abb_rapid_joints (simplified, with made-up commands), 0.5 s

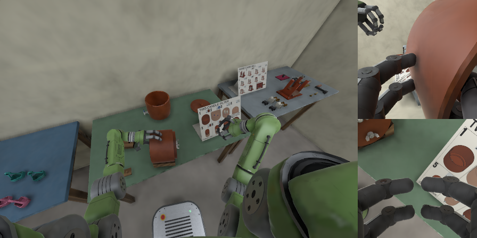R joints 41 -15 48 95 99 -144 72, 467 -324 294, 50 39 -77, 77 -60 20, 7, tips 18 -11 131, 18 12 131, -18 11 131, -18 -11 131. L joints 10 4 43 35 120 -128 -56, 512 34 226, -8 -97 -23, 2 23 -97, 1, tips 18 9 146, 18 -8 146, -18 -8 146, -18 9 146. Torso joints 815. Base. Head -10 50. Camera 109 -15 877, 63 -11 -77, -17 -98 0
T_ROB_R: MoveAbsJ [40.7,-15.4,47.7,94.5,99.0,-144.4,71.6], v10, fine, tool0;
T_ROB_R: g_MoveTo 7.2;
T_ROB_R: Set_thumb [17.9,-11.2,130.6];
T_ROB_R: Set_index [18.4,12.0,130.9];
T_ROB_R: Set_middle [-18.4,11.3,130.7];
T_ROB_R: Set_ring [-18.4,-11.3,130.7];
T_ROB_L: MoveAbsJ [10.2,4.5,42.7,34.6,120.1,-128.2,-56.2], v10, fine, tool0;
T_ROB_L: g_MoveTo 1.0;
T_ROB_L: Set_thumb [18.0,9.4,146.0];
T_ROB_L: Set_index [18.4,-7.6,145.6];
T_ROB_L: Set_middle [-18.4,-7.9,145.5];
T_ROB_L: Set_ring [-18.4,8.9,146.3];
Set_torso [814.9];
Set_base [0.0,0.0,0.0];
Set_head [-10.1,50.0];

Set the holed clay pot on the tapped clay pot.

T_ROB_R: MoveAbsJ [41.0,-15.8,47.9,94.8,99.4,-144.6,71.5], v10, fine, tool0;
T_ROB_R: g_MoveTo 7.0;
T_ROB_R: Set_thumb [17.9,-10.7,130.2];
T_ROB_R: Set_index [18.4,11.9,131.1];
T_ROB_R: Set_middle [-18.4,11.5,130.8];
T_ROB_R: Set_ring [-18.4,-11.2,130.8];
T_ROB_L: MoveAbsJ [10.1,0.7,48.9,37.7,121.1,-130.2,-49.6], v60, fine, tool0;
T_ROB_L: g_MoveTo 0.0;
T_ROB_L: Set_thumb [19.0,-24.4,123.2];
T_ROB_L: Set_index [18.4,34.0,112.4];
T_ROB_L: Set_middle [-18.4,33.8,112.4];
T_ROB_L: Set_ring [-18.4,-35.9,109.5];
